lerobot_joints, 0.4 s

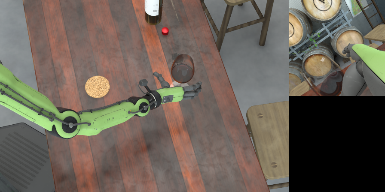R joints 5 44 52 5 122, 539 -596 169, 88 25 -41, 27 -96 0, 96, tips 15 -36 106, 21 130 107, 4 130 108, -13 131 105. Torso joints 859. Camera -234 -910 1750, 37 22 -90, 52 -86 0
{"j1.pos": 4.5, "j2.pos": 44.2, "j3.pos": 51.7, "j4.pos": 5.0, "j5.pos": 122.3, "grip.pos": 100, "thumb_x.pos": 14.8, "thumb_y.pos": -36.5, "thumb_z.pos": 106.1, "index_x.pos": 21.0, "index_y.pos": 130.1, "index_z.pos": 107.1, "middle_x.pos": 3.8, "middle_y.pos": 130.1, "middle_z.pos": 108.4, "ring_x.pos": -12.7, "ring_y.pos": 130.9, "ring_z.pos": 104.9, "t1.pos": 859.1}

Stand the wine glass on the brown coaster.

{"j1.pos": 16.7, "j2.pos": 38.9, "j3.pos": 39.1, "j4.pos": 5.8, "j5.pos": 114.6, "grip.pos": 100, "thumb_x.pos": 15.2, "thumb_y.pos": -36.0, "thumb_z.pos": 106.4, "index_x.pos": 21.0, "index_y.pos": 129.7, "index_z.pos": 108.0, "middle_x.pos": 3.8, "middle_y.pos": 130.0, "middle_z.pos": 108.4, "ring_x.pos": -12.6, "ring_y.pos": 131.0, "ring_z.pos": 104.8, "t1.pos": 859.1}
